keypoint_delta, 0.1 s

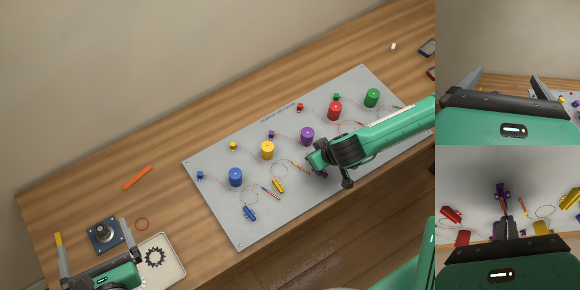R 207 1170 627, -27 87 41, -83 1 -56, 5. L -286 781 257, -42 24 88, 90 3 43, 110. Base. Camera 2018, -6 86 50, 100 7 0

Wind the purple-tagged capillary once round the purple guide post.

R507504490483488514491488519 L500500500500500501500500500 B500500500
